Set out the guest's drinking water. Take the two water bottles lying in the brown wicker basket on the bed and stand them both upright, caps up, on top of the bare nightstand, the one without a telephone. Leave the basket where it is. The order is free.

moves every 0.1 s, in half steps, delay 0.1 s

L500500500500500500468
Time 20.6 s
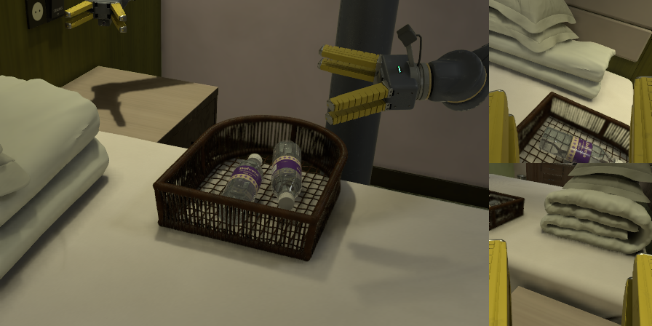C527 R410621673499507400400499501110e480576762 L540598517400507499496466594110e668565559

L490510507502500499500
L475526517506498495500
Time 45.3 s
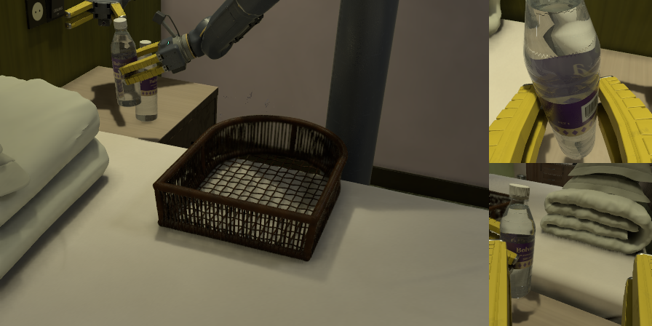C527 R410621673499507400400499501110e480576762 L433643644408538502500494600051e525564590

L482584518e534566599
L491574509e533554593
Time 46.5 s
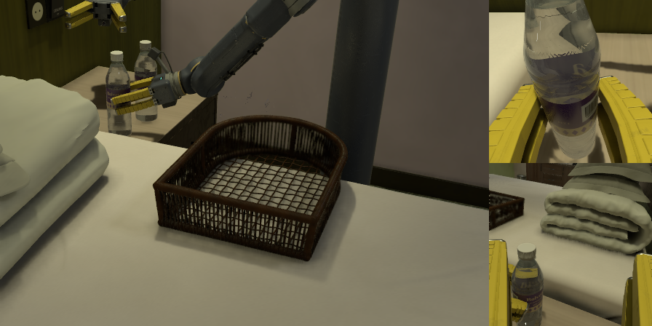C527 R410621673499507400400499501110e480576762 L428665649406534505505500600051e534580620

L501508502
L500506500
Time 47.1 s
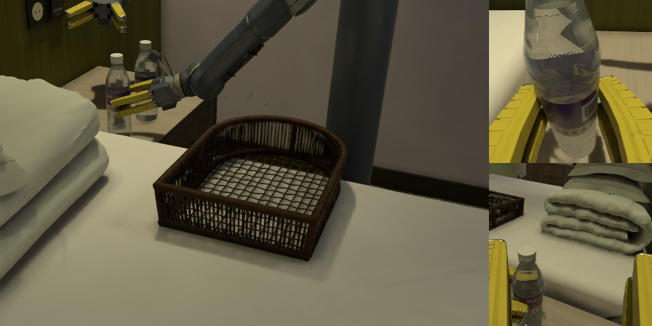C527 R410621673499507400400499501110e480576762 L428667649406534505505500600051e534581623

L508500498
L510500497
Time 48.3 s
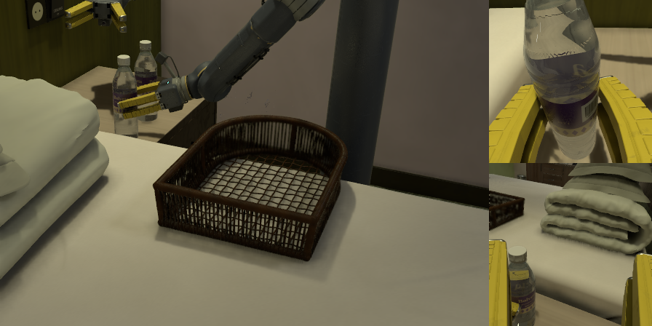C527 R410621673499507400400499501110e480576762 L432667648406534505505501600051e536582617

L500498500
hold
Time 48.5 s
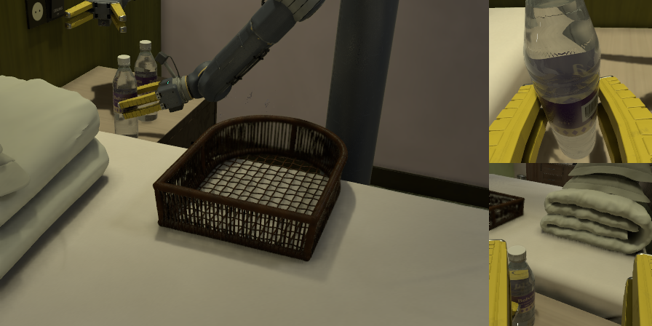C527 R410621673499507400400499501110e480576762 L432667648406534505505500600051e536582616

hold
hold
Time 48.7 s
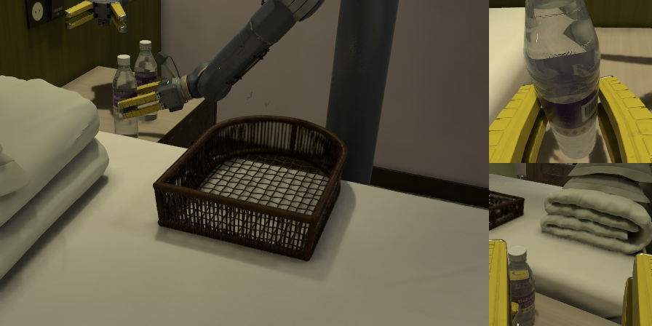C527 R410621673499507400400499501110e480576762 L432667648406534505505501600051e536582616

L500500500500500500536
hold
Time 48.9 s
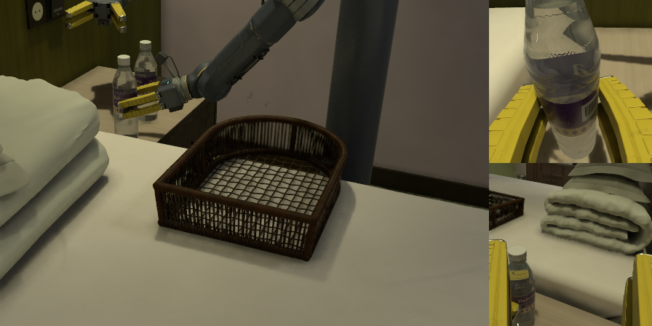C527 R410621673499507400400499501110e480576762 L432667648406534505505501600051e536582616

hold
hold
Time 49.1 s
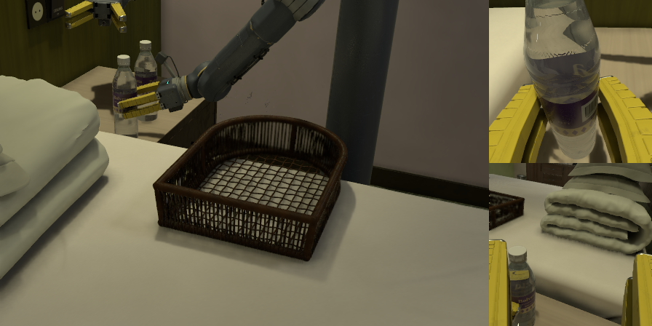C527 R410621673499507400400499501110e480576762 L432667648406534505505501600051e536582617

hold
hold
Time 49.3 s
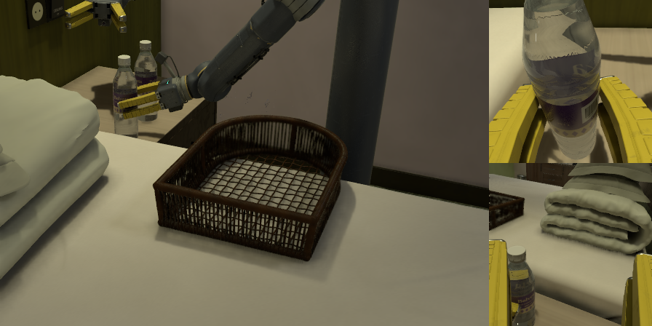C527 R410621673499507400400499501110e480576762 L432667649406534505505500600064e536582616

hold
hold
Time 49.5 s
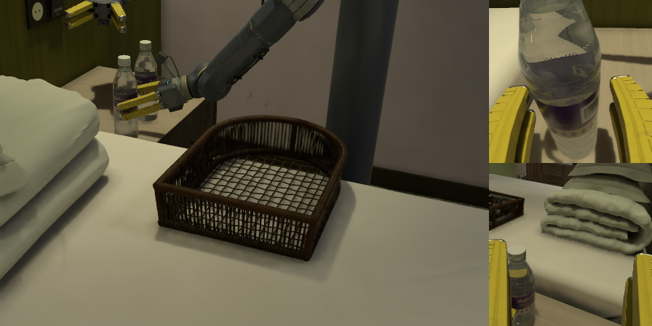C527 R410621673499507400400499501110e480576762 L432667648406534505505500600086e536582616

hold
L513496500
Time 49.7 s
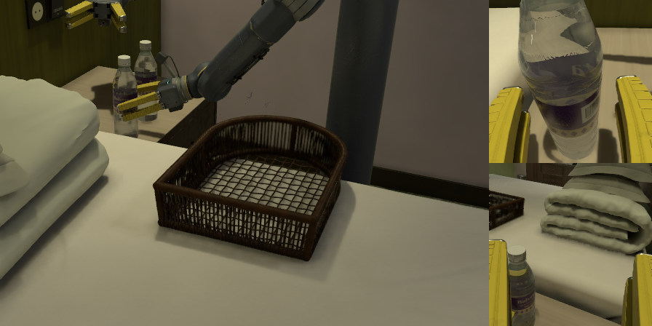C527 R410621673499507400400499501110e480576762 L432667648406534505505500600087e536582616

L532486498
L551472495
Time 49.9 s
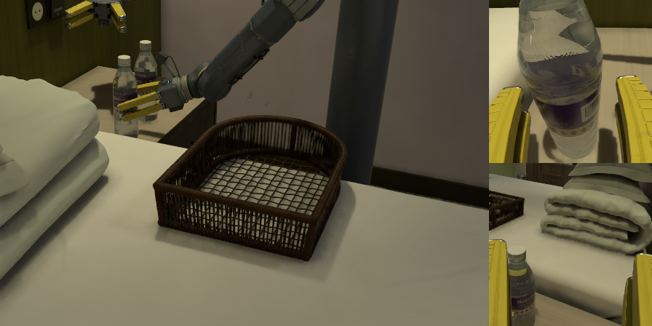C527 R410621673499507400400499501110e480576762 L433667649406534505505501600087e536582615

L566462495
L576458497
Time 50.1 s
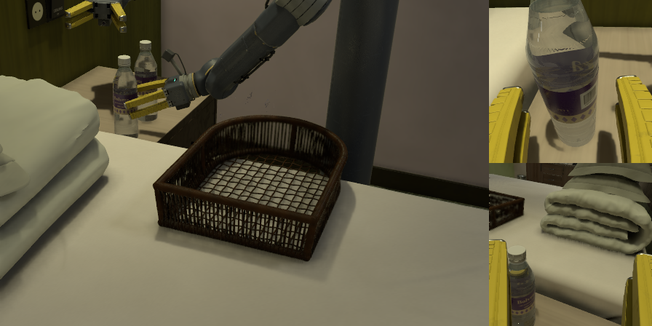C527 R410621673499507400400499501110e480576762 L440663648406534504505501600087e540582600

L581456497e534498413
L572460497
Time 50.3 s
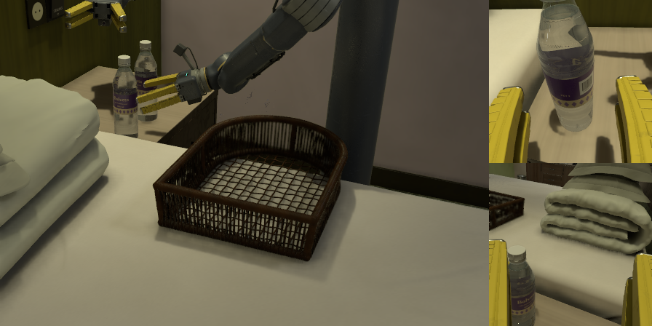C527 R410621673499507400400499501110e480576762 L448659648406535504505501600087e543582591

L564466498
L550472498
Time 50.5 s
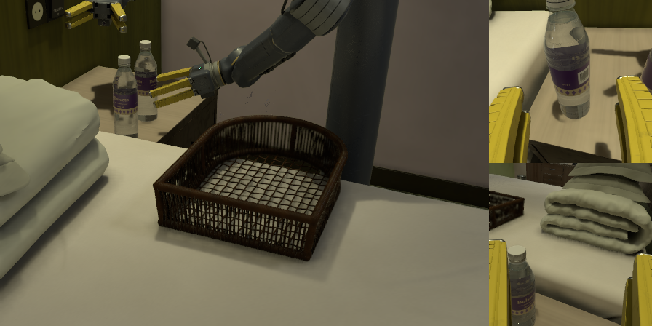C527 R410621673499507400400499501110e480576762 L456655647406535505505501600087e547582585

L538480500
L521488499
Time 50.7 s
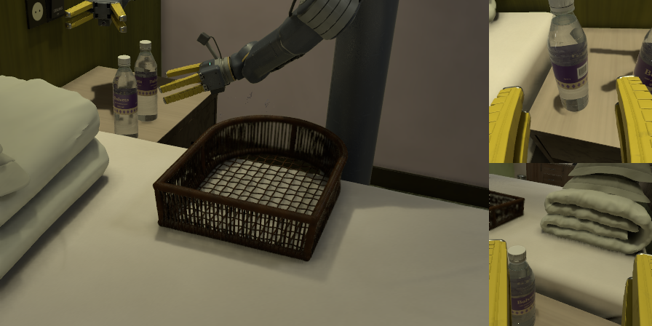C527 R410621673499507400400499501110e480576762 L460653647406535505505500600087e548582583

L509496500500500500500
hold
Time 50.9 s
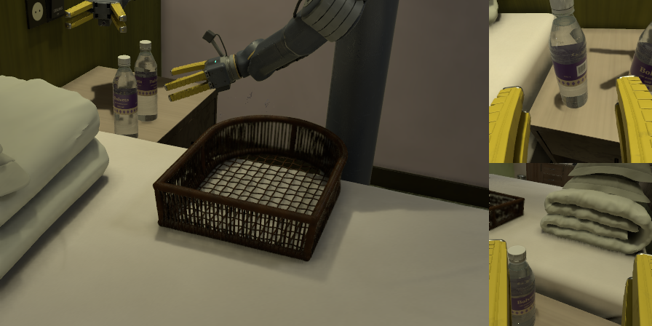C527 R410621673499507400400499501110e480576762 L463651647406534505505501600087e550582580

hold
hold
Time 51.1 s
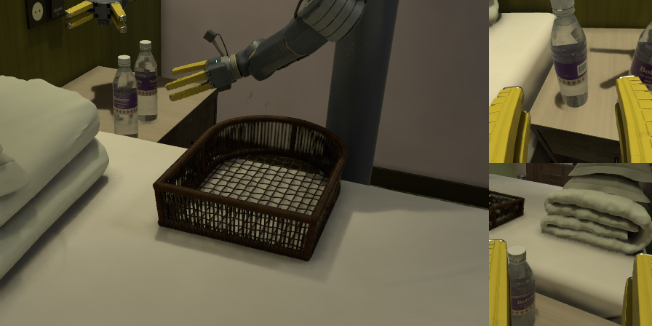C527 R410621673499507400400499501110e480576762 L463651647406534505505501600087e550582581

hold
hold
